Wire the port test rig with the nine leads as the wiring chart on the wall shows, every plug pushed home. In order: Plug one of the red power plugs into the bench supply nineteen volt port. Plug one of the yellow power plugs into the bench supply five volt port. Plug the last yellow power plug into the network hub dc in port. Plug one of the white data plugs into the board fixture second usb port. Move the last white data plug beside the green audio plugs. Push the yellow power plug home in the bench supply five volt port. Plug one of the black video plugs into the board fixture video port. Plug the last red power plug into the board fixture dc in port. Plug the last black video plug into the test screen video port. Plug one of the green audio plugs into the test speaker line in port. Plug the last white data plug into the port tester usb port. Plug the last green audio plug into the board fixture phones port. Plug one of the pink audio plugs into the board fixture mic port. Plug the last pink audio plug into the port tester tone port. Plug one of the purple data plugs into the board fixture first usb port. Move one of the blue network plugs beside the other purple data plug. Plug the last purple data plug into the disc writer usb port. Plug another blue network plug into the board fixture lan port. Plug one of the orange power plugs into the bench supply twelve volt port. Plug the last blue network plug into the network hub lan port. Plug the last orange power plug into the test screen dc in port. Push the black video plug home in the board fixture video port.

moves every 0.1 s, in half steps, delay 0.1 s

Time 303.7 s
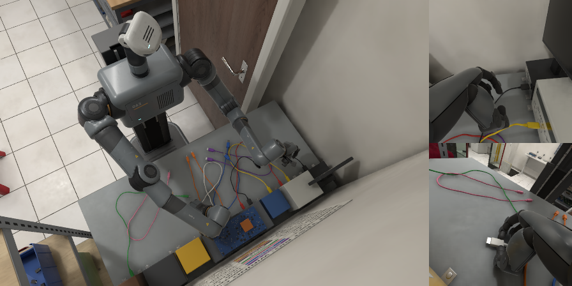C568 R499834287484596476431507572003t517532607i525558609m506544569r487540561e455752313 L610806350523593471438491422013t517474608i526433609m506456574r487460567e539796413

R497494497501496503500m500500497r500501497
R490480494504486506500
R480468486504476506500t504525484i498476481m500500497r500501498
R472462478503464508500t504522488i499479485m500500497r500501498
R468466473503454508500t503518491i499482488r500501498
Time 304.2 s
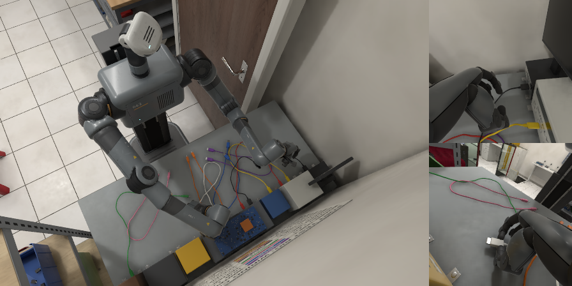C568 R496829285484596476422503562002t517532607i525558609m506544565r487541557e454748311 L610806349523593471438491422013t517474608i526433609m506456574r487460567e539796413

R470478467502446505500t503514493i499485491m500501498r500501498e479442477
R472488461501442503500t503517491i499483488r500501499
R470492461501444503500t504519489i499480486m500501500
R470494461500444500500t504522488i498478484
R470494461500442500500t505524486i498476482r500500501
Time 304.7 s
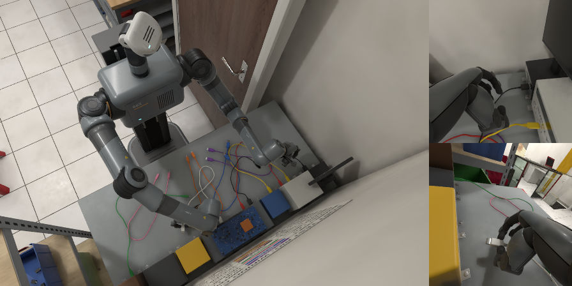C568 R488825275495596471401500515003t517532607i525558609m506545562r486543555e448734304 L610806350523593471438491422013t517474608i526433609m506456574r487460567e539796413

R472494461499444502500t505527483i498474479
R475494465499448502500
R482494474500462500500
R492498488500484500500
Rt507525485i498476480
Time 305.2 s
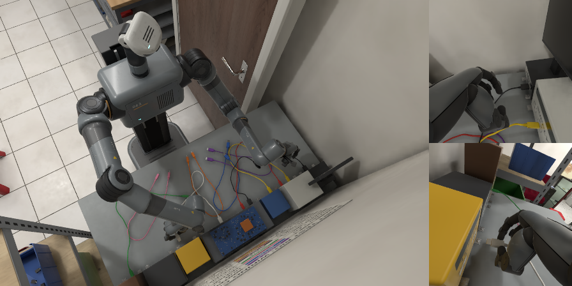C568 R482823266509596472404500470003t515533607i525558610m506545563r486543556e438723299 L610806349523593471438491422013t517474608i526433609m506456574r487460567e539796413

Rt507521488i499479484m500500499r500501499
Rt506517491i499482487m500501498r500501498
Rt505513494i499486491
Rt504512494m500500501r500500499
R500500496r500500501
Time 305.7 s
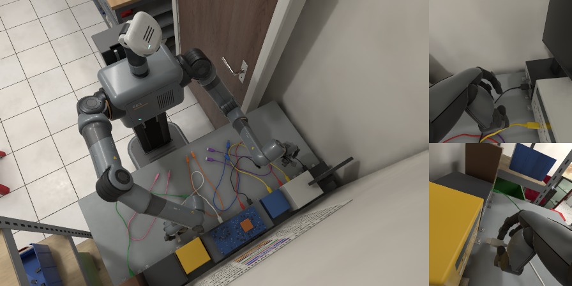C568 R482823266508596472404500471003t516532607i525558610m506546561r486543555e438723299 L610806349523593471438491422013t517474608i526433609m506456574r487460567e539796413

R503500486500502500500
R506502483501504498500
R508502484501504498500
R508500486
R505500487500504500500
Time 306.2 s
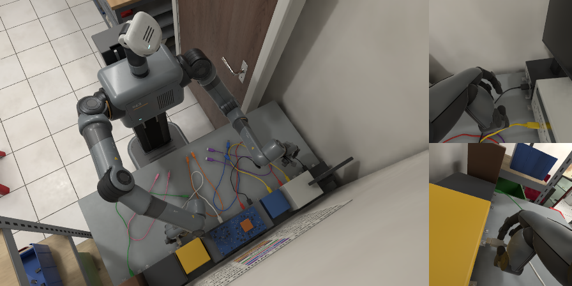C568 R483824263508596472404500473003t516532607i525558610m506546563r486544556e439725299 L610806349523593471438491422013t517474608i526433609m506456574r487460567e539796413

R504500489
R505500491499502497500
R505500491
R506498490
R506496490t504514494i499485490
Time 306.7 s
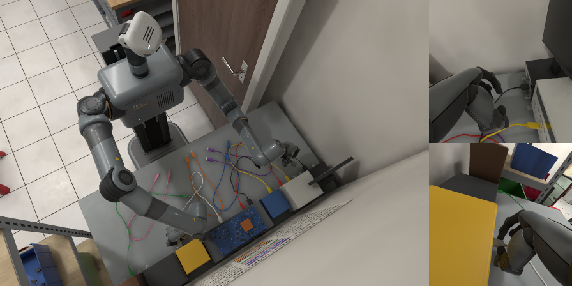C568 R485824260508596472403501475003t516532607i525558609m506546563r486544556e440726299 L610806350523593471438491422013t517474608i526433609m506456574r487460567e539796413

Rt505517492i499483487
R504500491t506519490i499480485
Rt506522488i498478483
R504500491t507524486i498476481
Rt507527484i498475478
